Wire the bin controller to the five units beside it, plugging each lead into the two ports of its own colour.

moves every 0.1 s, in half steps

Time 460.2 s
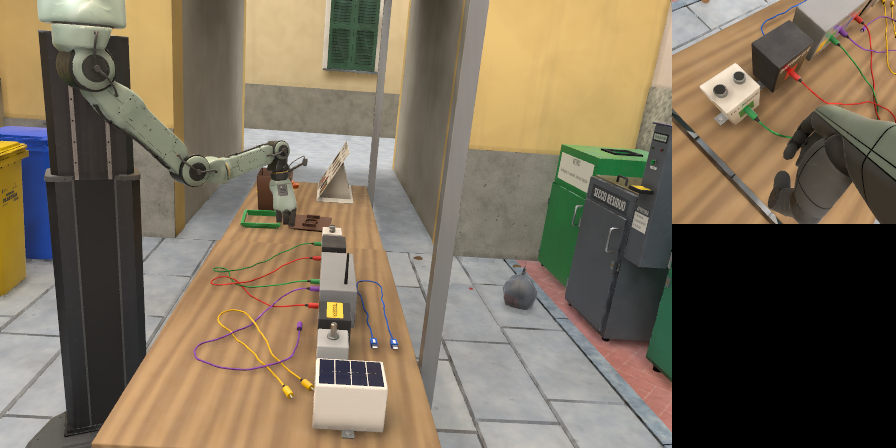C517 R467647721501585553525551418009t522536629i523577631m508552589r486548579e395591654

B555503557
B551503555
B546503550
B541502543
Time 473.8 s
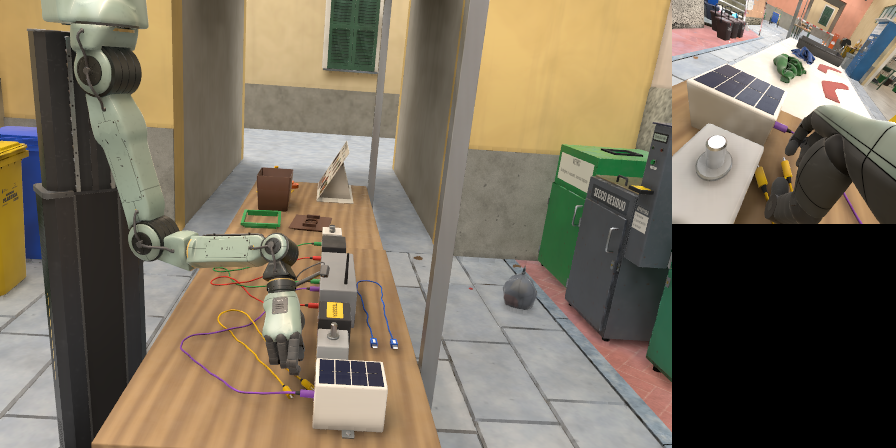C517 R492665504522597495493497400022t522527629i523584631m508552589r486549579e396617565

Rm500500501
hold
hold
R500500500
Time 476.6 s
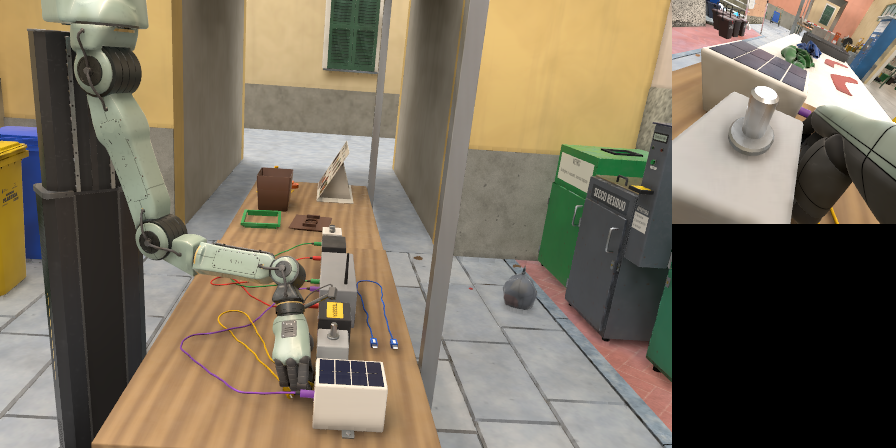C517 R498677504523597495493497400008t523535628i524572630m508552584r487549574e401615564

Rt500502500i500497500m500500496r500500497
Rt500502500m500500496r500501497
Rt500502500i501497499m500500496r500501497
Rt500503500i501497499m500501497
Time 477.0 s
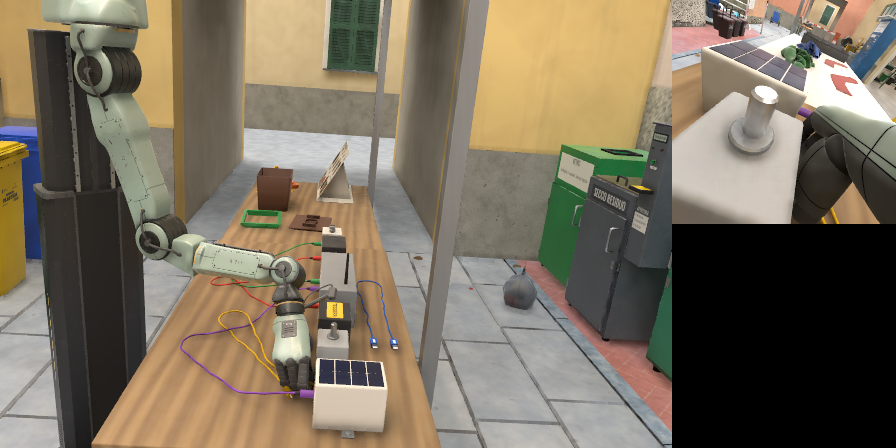C517 R498677504523597495493497400005t523537628i524571630m508553579r486549571e401615564

Rr500501498
Ri500497499
Ri500497499r500501499
Rt500505499i501494498m500500501r500500501
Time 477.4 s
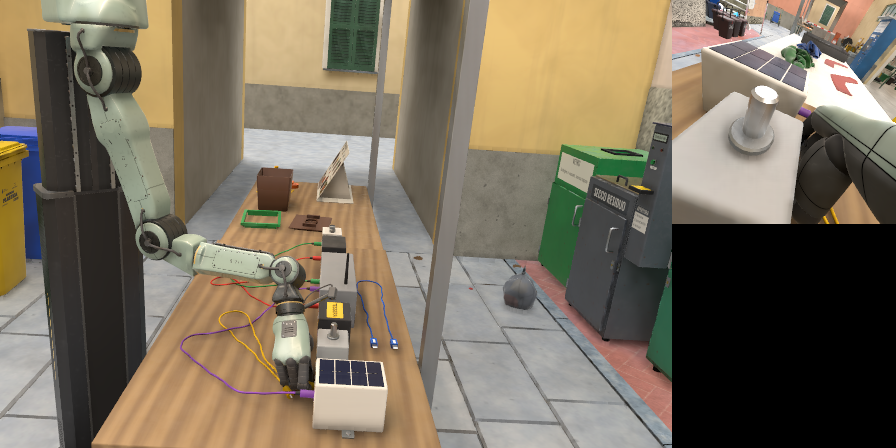C517 R498677504523597495493497400005t523538628i524570630m508553578r486551569e401615564

R496500497t501513495i502488494
R495498498t502520490i504482489
R491492500t503521490i504482489m500500499r500501499
R485484501t503517493i503484492m500501497r500501498
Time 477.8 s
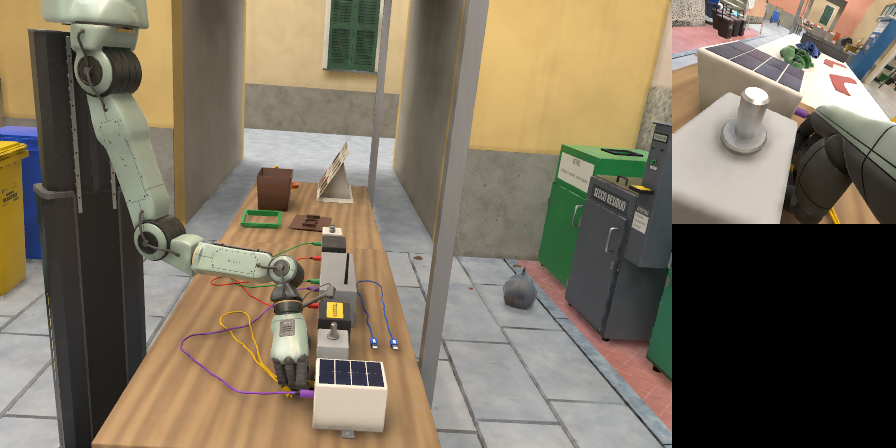C517 R496676504522597495493497400000t521541627i525567629m508553578r486551570e400616564

R475480504t503512496i502488495r500501497
R467478506t503508497i501492496m500501497r500501497
R464480510t504510496i502490495
R467486511t504512495i502488493
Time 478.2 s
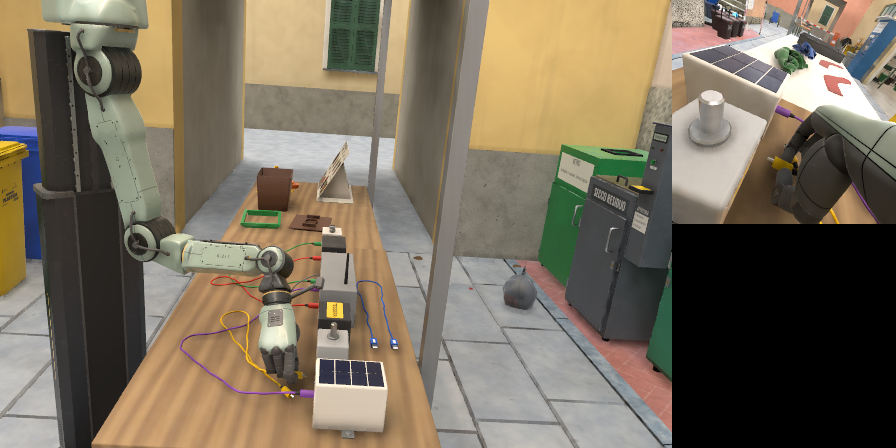C517 R489672506523597495493497400002t521540628i525567630m508555575r486552566e393618566

R481492508t504515493i503486491m500500501r500500501
R495498503t504514494i503487492
Rt504509496i502491495m500500499r499500500
Rm500500499
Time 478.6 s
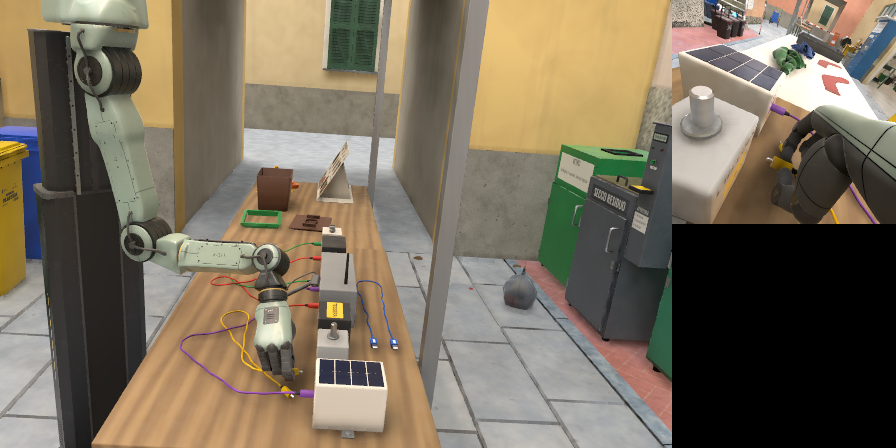C517 R488671506523597495493497400001t521540628i526567630m508555575r486552567e391619567

hold
Rm500500501r501500500
hold
hold
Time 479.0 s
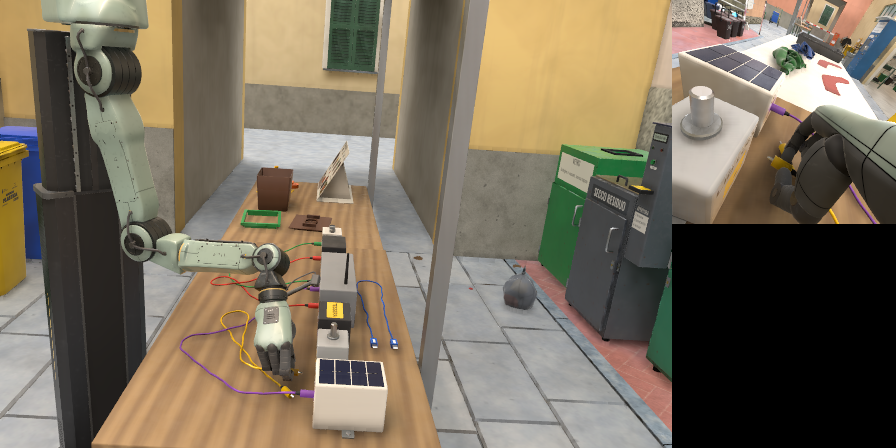C517 R487671506523597495493497400002t522540628i525567630m508555575r486552567e391619567

R496484509
R487464523499500498500
R482456551499498494500r500500501
R483458582501496488500t503512495i502489493
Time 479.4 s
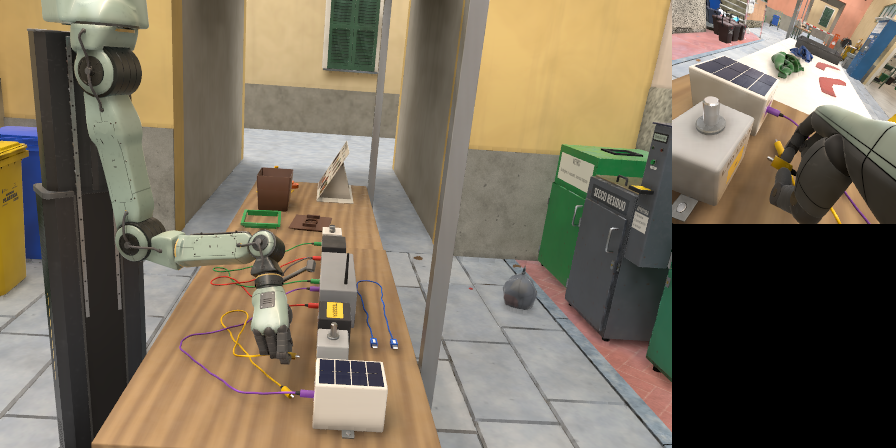C517 R485663514526596495494496400002t522540628i525567630m508555575r487552567e386620570

R489472603505494488500t503515494i502487492
R496490616507494492500t504517492i503485490
R502502622509494495500t505519491i504483489
R502504623512496496500t505521489i504481487
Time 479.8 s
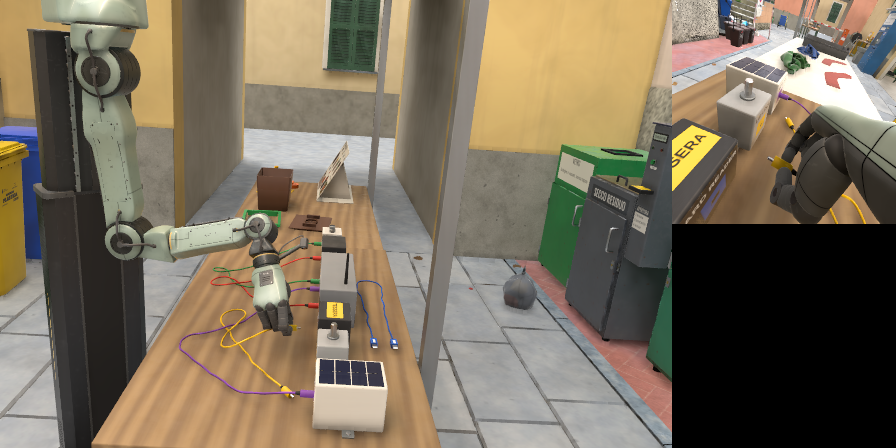C517 R484661537532595499498500400001t522541628i525567630m508555575r487552567e378621574

R500502623512498496500
R500500623510498497500
R500502623511498499500t505520490
R501502624511500499500
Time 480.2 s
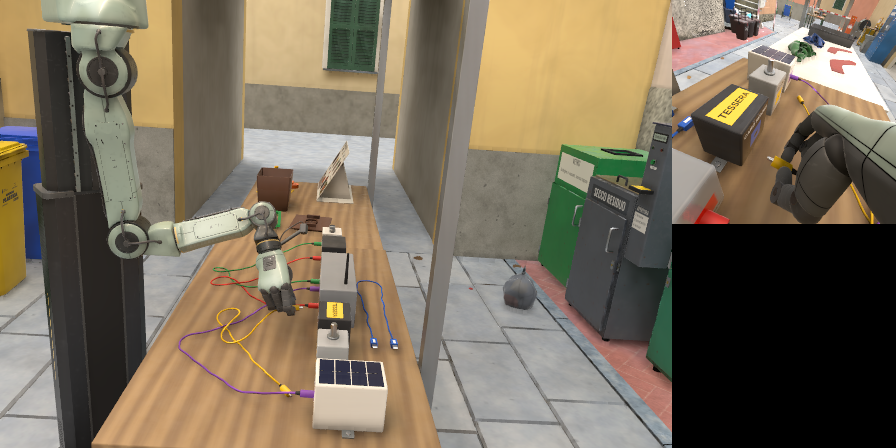C517 R484661568534594506498507400001t522541627i525567630m508555575r487552568e377621576

R502500623509502500500
R502500623509502500500
R501502624507502501500
R501502624504502503500
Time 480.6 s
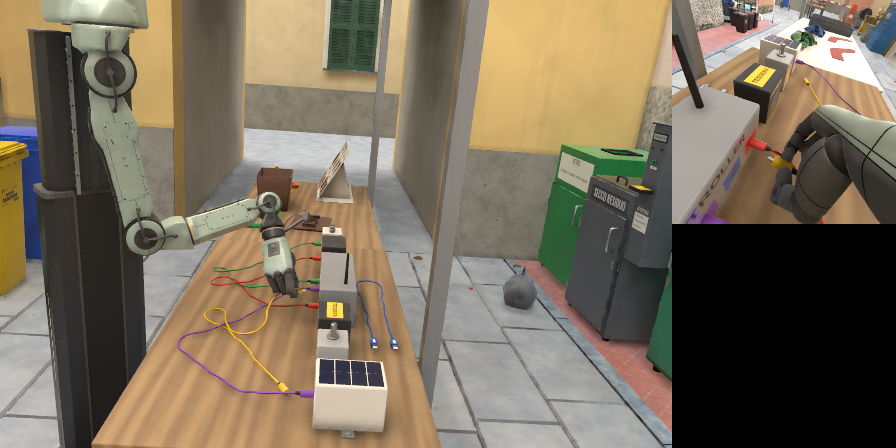C517 R484661595535593509496511401001t522541627i525567630m508555575r487552568e384620582

R502500626502502504500
R502500626501502506500
R502500626499500507500
R502500626495500507500
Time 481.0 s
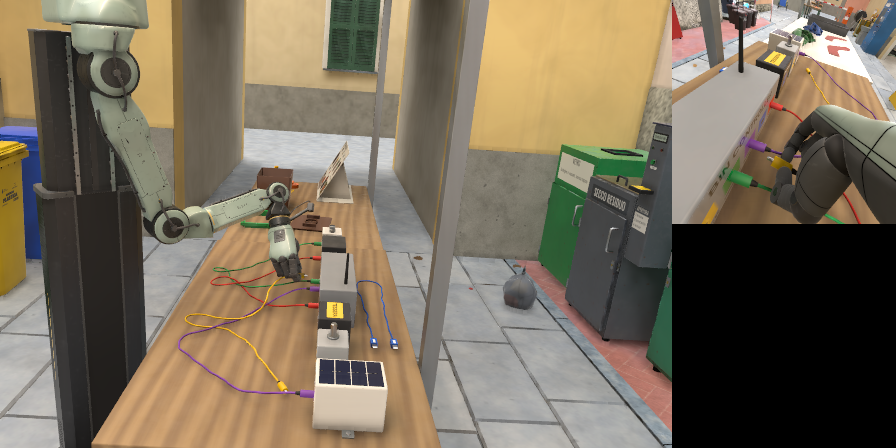C517 R484661622532594507494509401001t522541627i525567630m508555575r487552568e395616594

R501506604490500512500
R505514572488500516500
R509520550486500516500
R512524535490500512500
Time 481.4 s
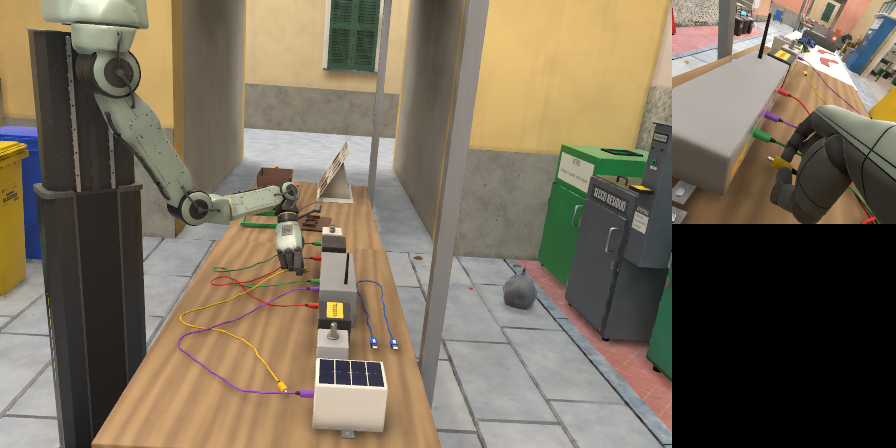C517 R485665638522597496493498400001t522541627i525567630m508555575r487552568e406607610

R511526521495500507500
R506518511
hold
Rt505518492i503482488
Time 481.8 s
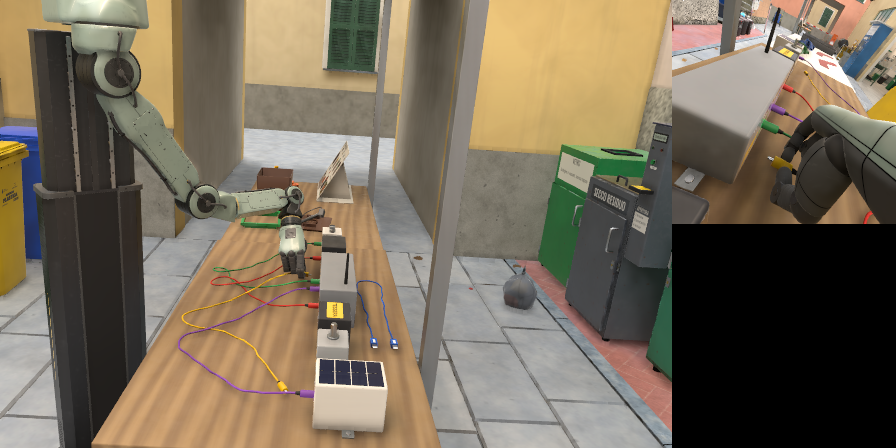C517 R486668639520598495493496400001t522541627i525567630m508555575r487552568e410604614

Rt505514494i502486491m500500499r500500499
R503500501t505510497i501489494m500500498r499501498
R516498500501496506500t504508497i500491494m500500499
R527496499500494513500t504508497r500499500
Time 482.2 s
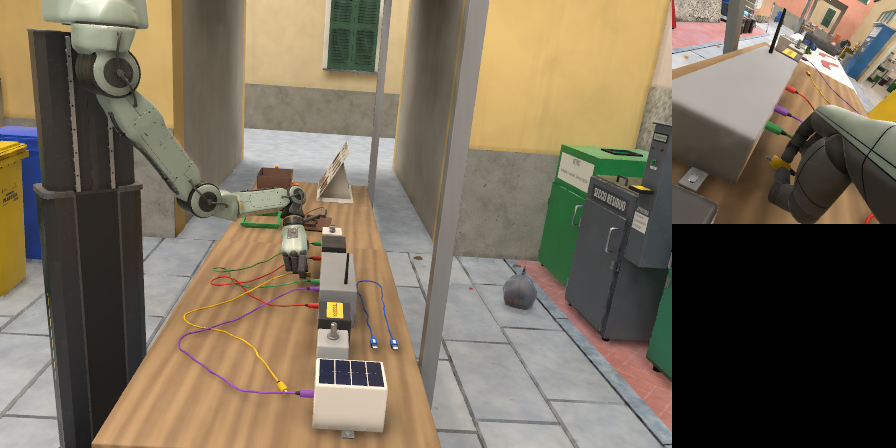C517 R488668640517598496496496400001t525540628i525567630m508555574r486553566e412603615

R529496498501496511500i502492495m500500501r500499501
R524496498501496506500
R516498500
R511498499
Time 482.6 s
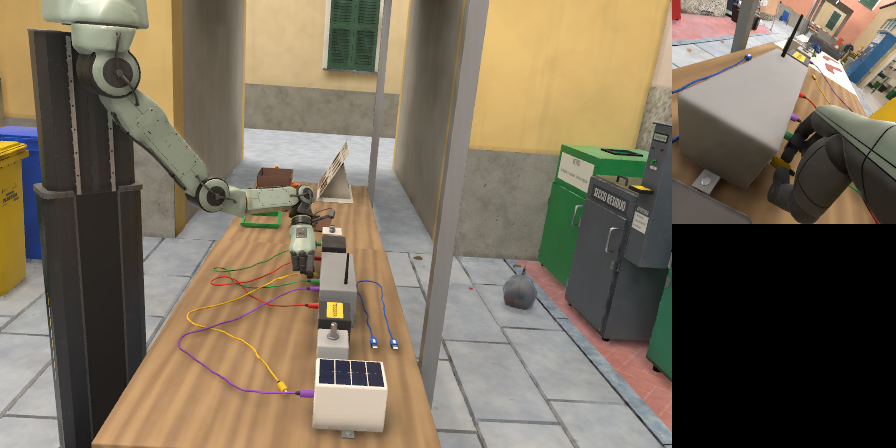C517 R492668639512599496498496400001t525540628i525567630m508555575r486552567e417599617

R512498501500500500500t501510496i501490494
R514500501t502512495i502488493
Rt503515494i503486492
Rt504517492i504484490m500499501
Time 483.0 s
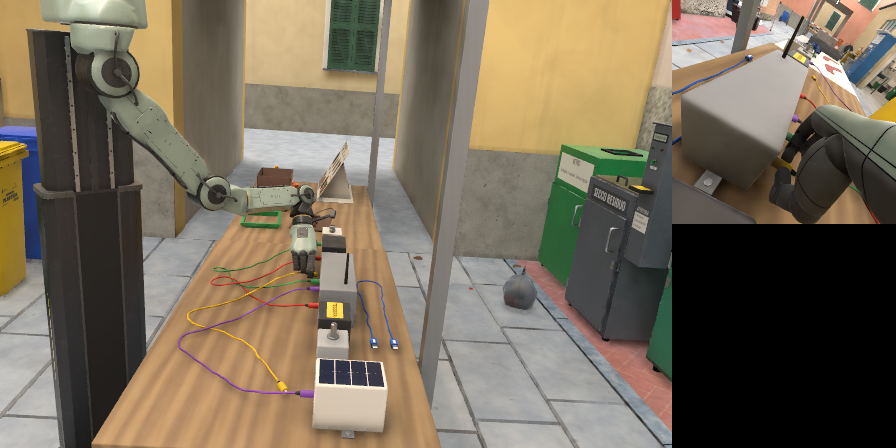C517 R492667639512599496498496400001t523541628i525567630m508555575r486552567e418598617

Rt504518491i504482488
Rt505520490i505480487
hold
hold
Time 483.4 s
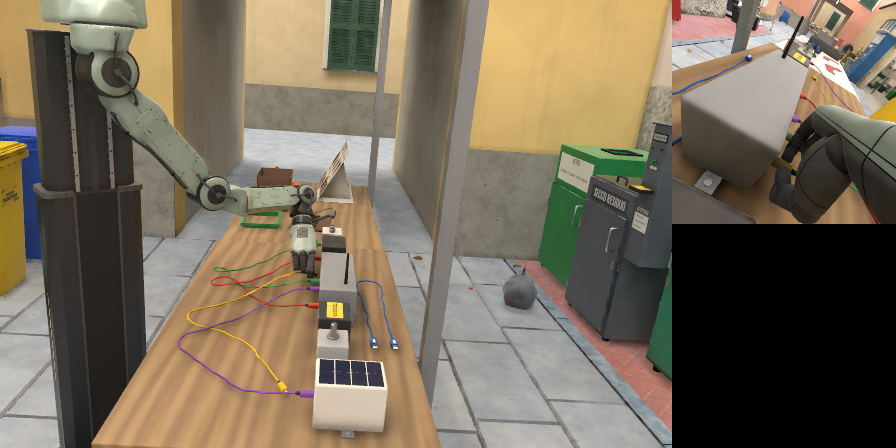C517 R492667639512599496498496400000t523541628i525567630m508554576r486552567e418598617

R516500500500502500500
R521500500500504500500t505523488i505478484
R525500500t503524486
R530500500502504499500i505477484
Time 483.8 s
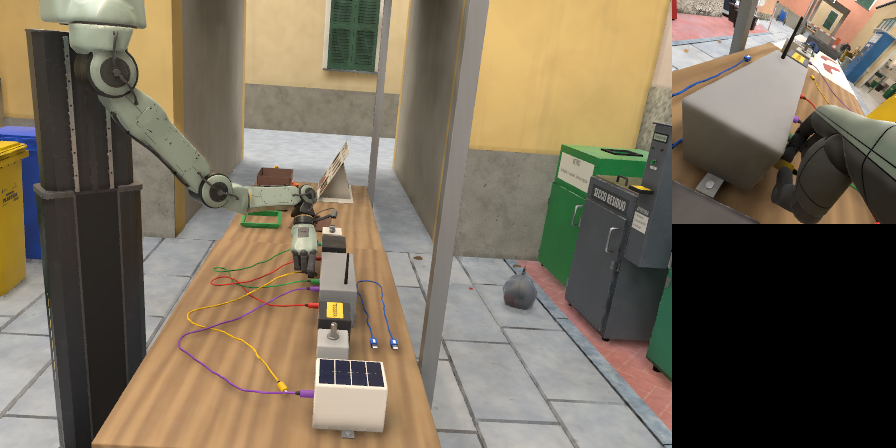C517 R494667640513599495496496400000t521542627i525568630m508554576r486552567e420596618

R532502501
R526502502500504500500
R519500501
hold
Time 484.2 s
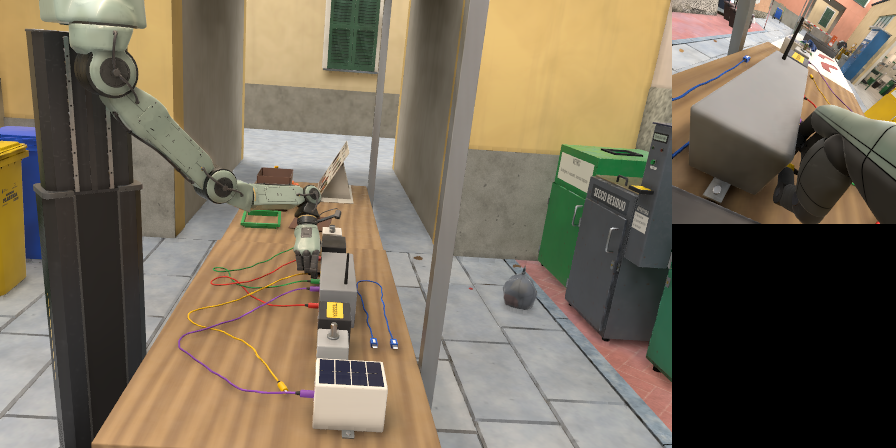C517 R495667640512599495493496400000t519542627i525568631m508554576r486552567e423593620

hold
R507500501t503512494i502487493
R496496500t501500500i500499500
R491486500t500499500i501500500
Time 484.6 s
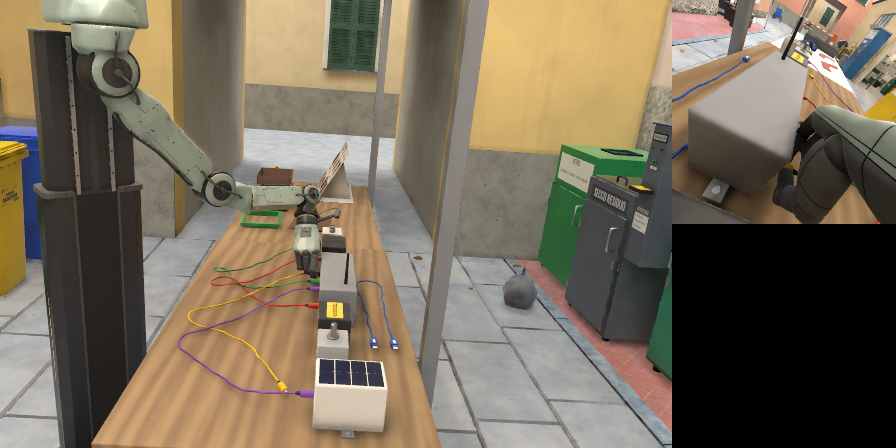C517 R495667639513599495494496400001t520541628i524568631m508554576r486552567e421595619

R488474499500500500500i500501500
R486470496507500492500t500500499i500501499
R486474494512500484500t501497500i499505500m500499504r500499504
R488482477513504482500t502493501i499508500m500498508r501497507
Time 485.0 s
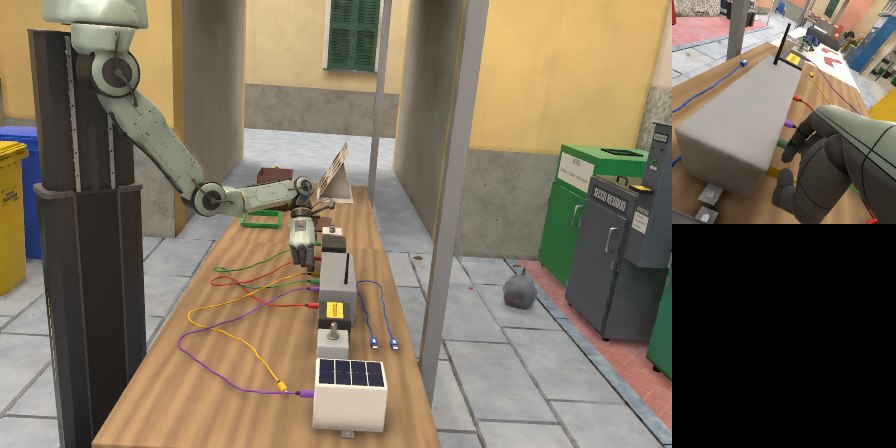C517 R493661639520598501493503400004t520539627i524572631m508553578r486551569e415601614

R489488445513508482500t502495501m500498509r501497508
R488492418513512482500t502498501m500500508r500498507
R488496397509518484500m500501505r500500505
R488500384504524486500m500501503r500500503
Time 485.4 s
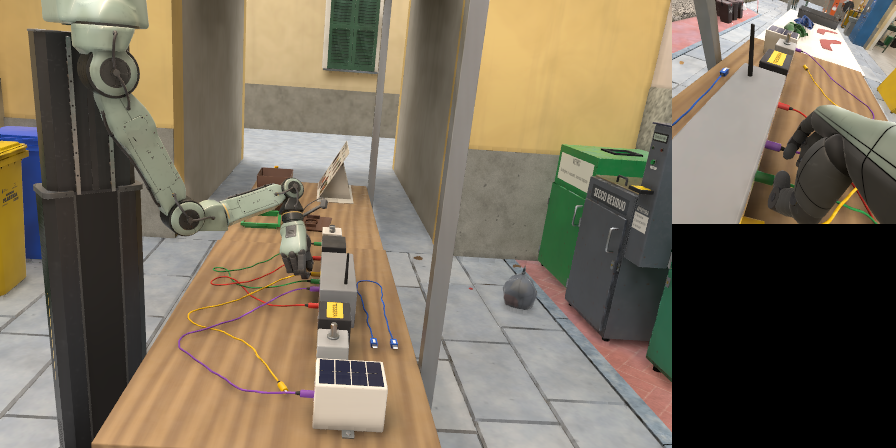C517 R491659620533594507483513402010t522536629i524577631m508552588r487548578e404612600

R490502379501526488500m500500502r500500502
R490502379499528489500
R490502379498528492500m500500501
R490502379496530493500
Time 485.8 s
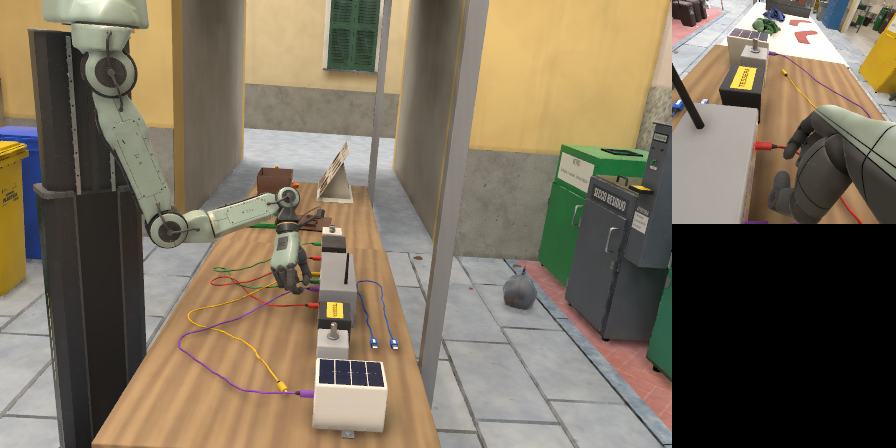C517 R489659592541591499464515408010t522536629i524577631m508552589r486548579e396617588

R490502379494532494500
R490502380494532497500
R490502380494532497500
R491500382494532497500
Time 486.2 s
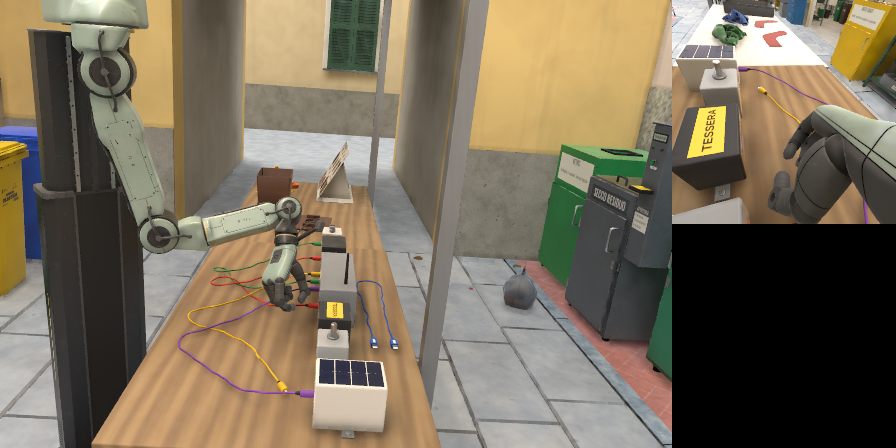C517 R487659565542590487444514419010t522536629i524577631m508552589r486548579e394618581

R490500380493534499500
R490500380492534502500
R493500381492534502500
R493500381494534501500
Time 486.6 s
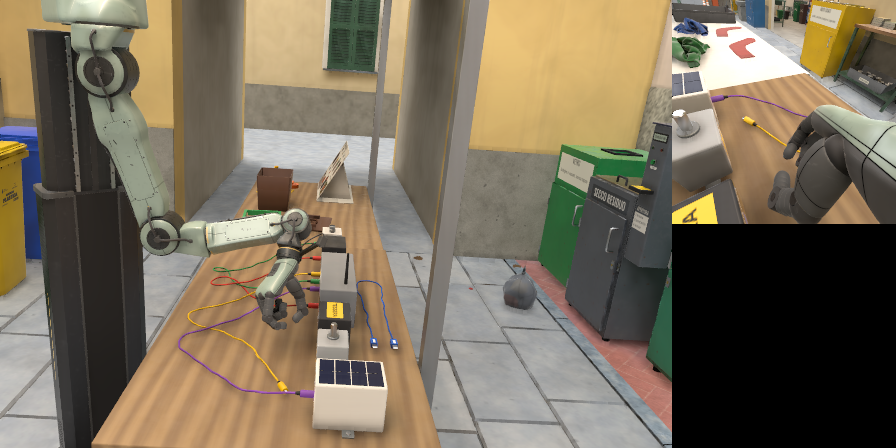C517 R484659538536589473425510435010t522536629i524577631m508552589r486548579e398617576

R492502379494534506500
R492500379495532507500
R493504386497530511500
R494510399498526513500
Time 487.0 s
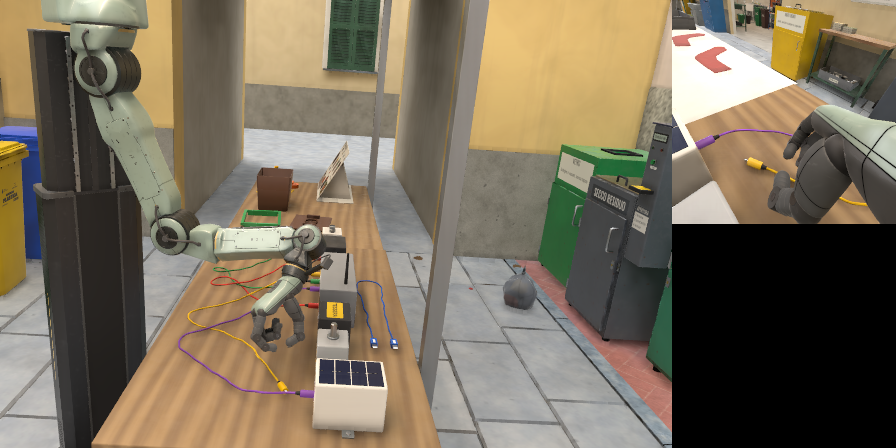C517 R482660512522590464411504454010t522536629i524577631m508552589r486548579e409613568

R497522436498516513500
R499534473498506510500
R500524496
R501508502
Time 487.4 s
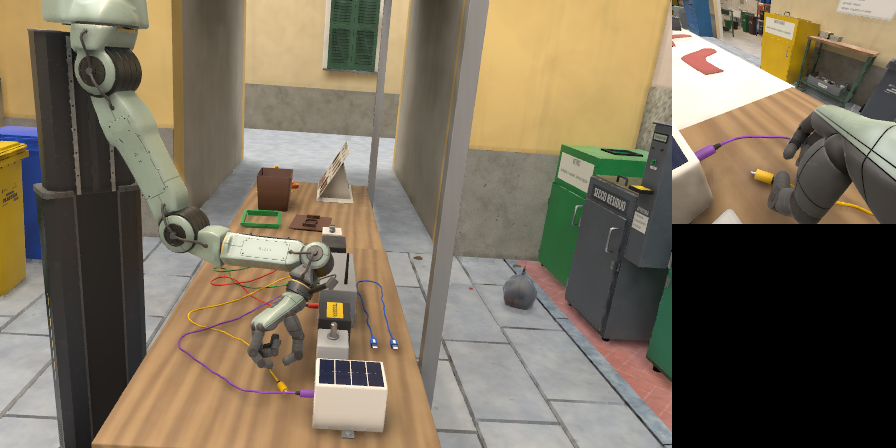C517 R481666506515591462409498459010t522536629i524577631m508552589r486548579e415609564

R501500502500500500500
hold
R501502497
R506514490
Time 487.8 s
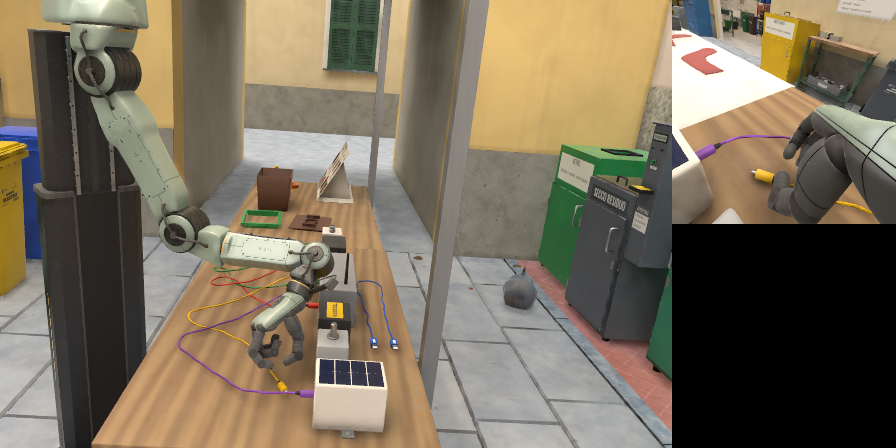C517 R481666505515591462409498459010t522536629i524577631m508552589r486548579e416609564

R510528481500502500500
R510538481500504500500
R508542485
R504536491
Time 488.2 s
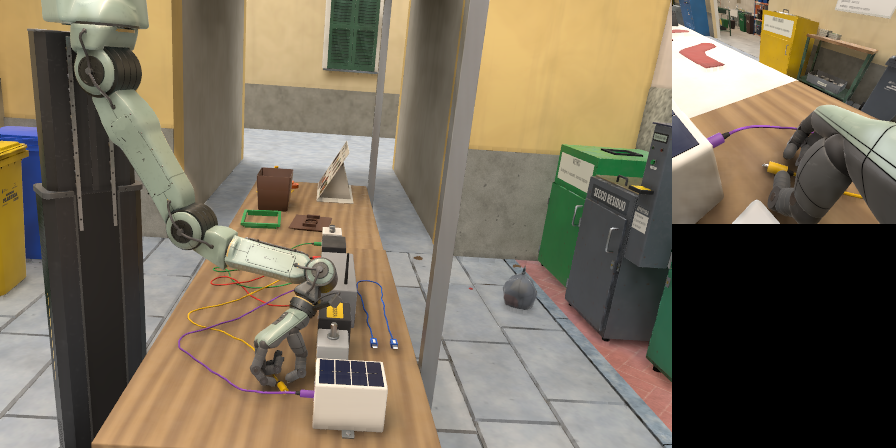C517 R483675501514591462408498461010t522536629i524577631m508552589r486548579e421606561

R501526497
R501512502
hold
R498504501
hold
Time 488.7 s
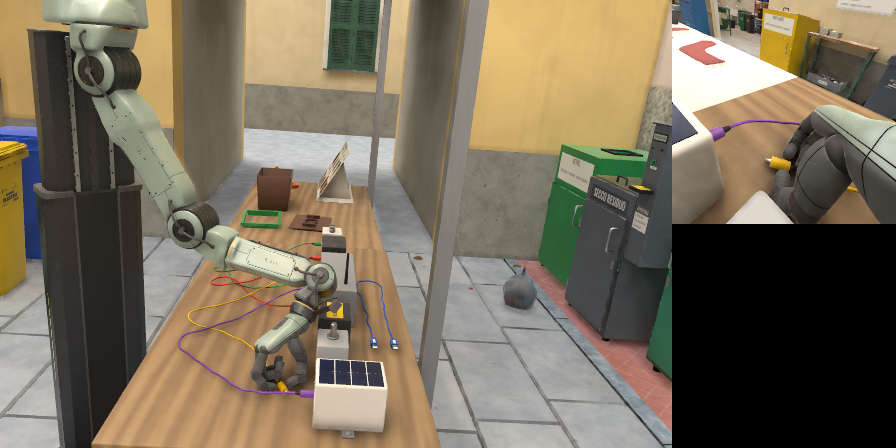C517 R484677502515591462408499461009t523536628i524577631m508552589r486548579e422605561

Rt499500501i500498500
Rt499504501i500495500
hold
Ri500495500
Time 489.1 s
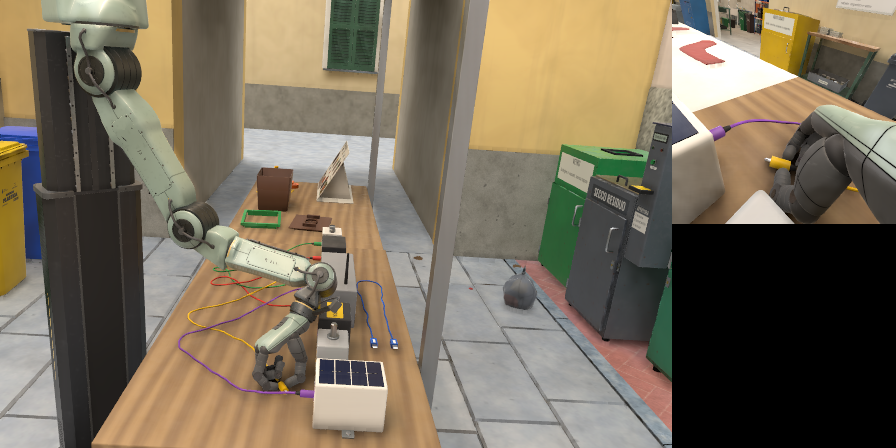C517 R484677502515591462408499461004t523540629i524573631m508552589r486548579e422605561

Ri500495500
Ri500495500
Rt499498500i500499499
Rt500500499i501498498m500500497r500501497
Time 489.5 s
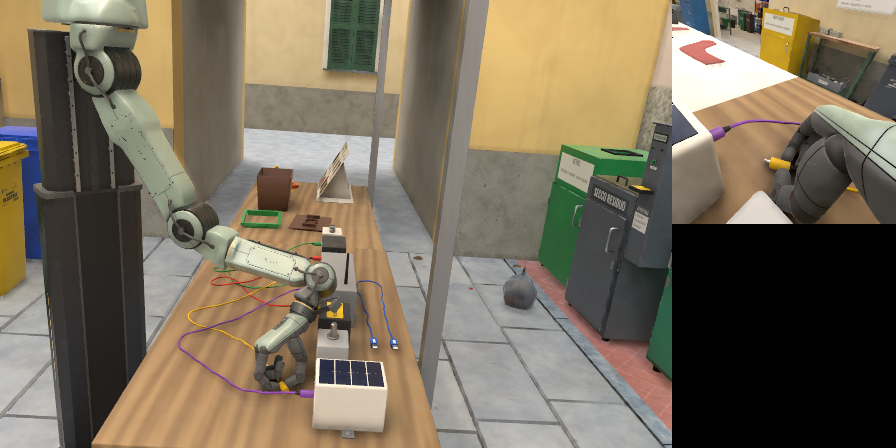C517 R484677502515591462408499461003t523539628i524570631m508552589r486548579e422606561

Rm500500496r500500496
Rt500503499i501496498
Ri500496499m500500496r500500497
Rm500500496r500500497
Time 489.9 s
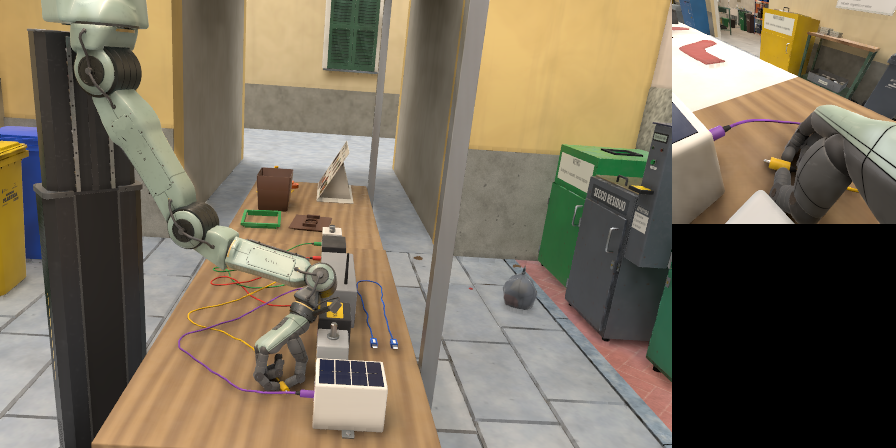C517 R484677502515591462408499461002t523539628i524569630m508552584r486549575e422606561

Rm500500496r500500497
R497500499t500505499i501496498m500500496r500501497
R493484499t500512495i502490494m500501498
R488464499500498500500t502519491i504483490m500501498
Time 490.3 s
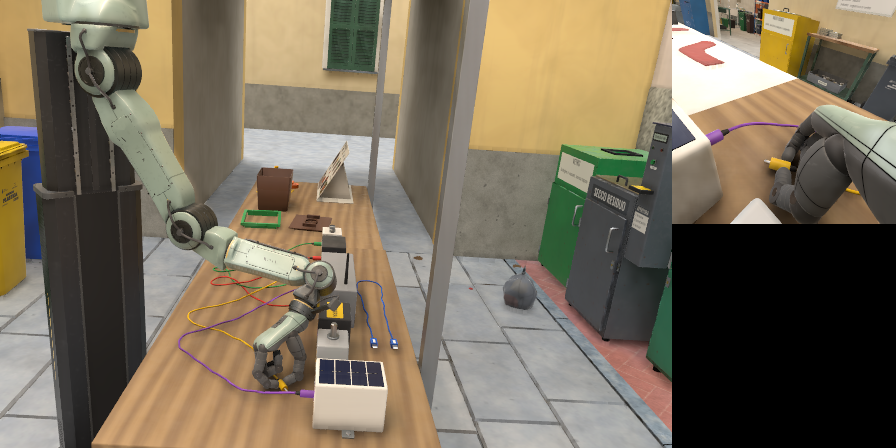C517 R483676502515591462408498461001t523540628i525568630m508553580r486549571e421606561

R487456500500486500500t502515493i503486492m500501497r500501498
R482460500500470500500r500501497
R485466506500456500500t502517491i503484491m500501498
R490470515500448500500t503520489i501482489r500501498
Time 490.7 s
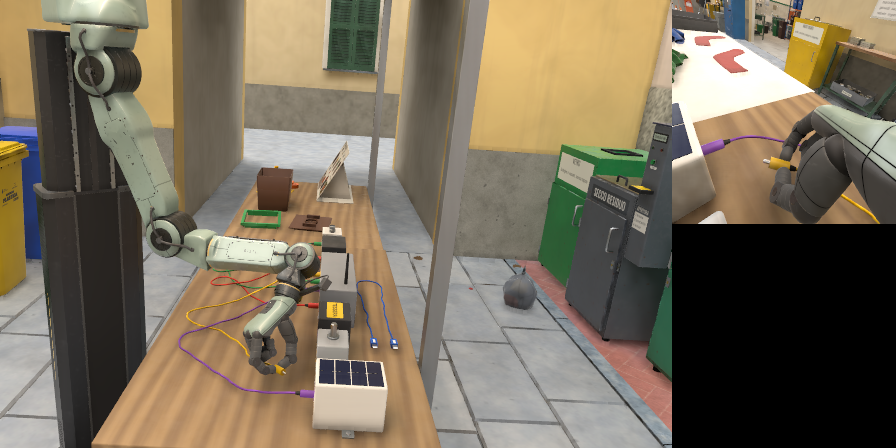C517 R480666503524592468421499438001t522541628i526567630m508554577r486551568e407613564

R497476524497442499500t503522488i501480488m500500499
R504482529497438499500
R508488532500436500500
R512492535500436500500t503522487
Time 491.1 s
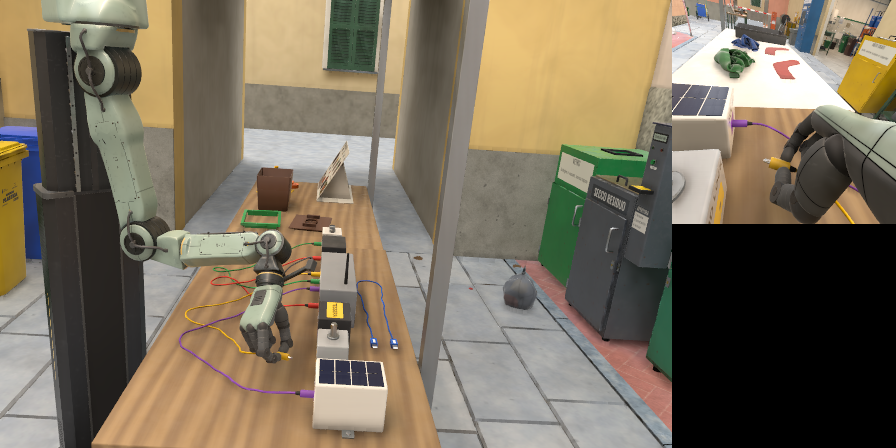C517 R481663509535592480453499412000t523541629i526567630m508554576r486551567e389619570

R513498534499442498500
R516506530499450498500
R518516522499462498500
R522530511501480497500
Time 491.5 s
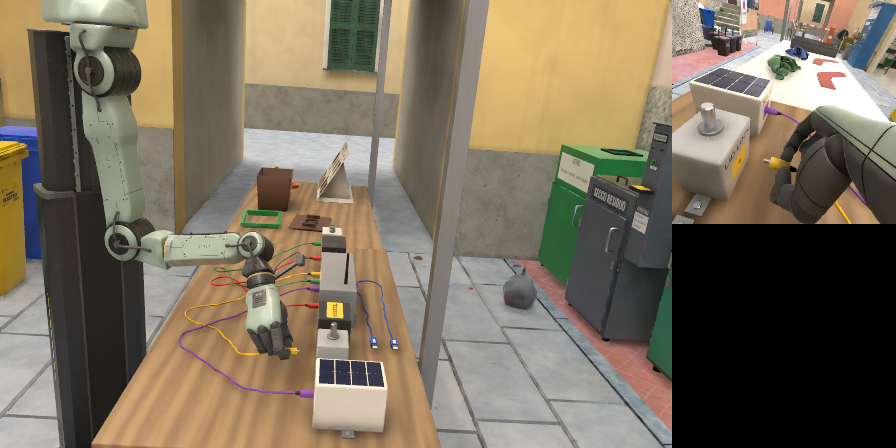C517 R486665516540592495491498400000t523541629i526567630m508554576r486551567e379621572

R518528504501492497500
hold
R500502500t504521488i503482489
R500500500500500500500t503517491i502485492m500501498r500501499
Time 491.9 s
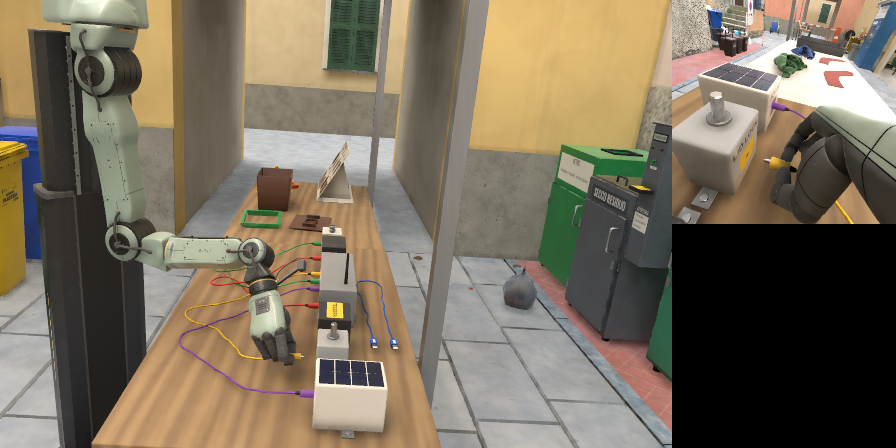C517 R488668516541591496493499400000t523541628i525567630m508554576r486551567e379621572

R500500500t502513493i501489494r500501498
Rt502510495i502492496r500501499
hold
R506500499499500503500m500499501r500500501
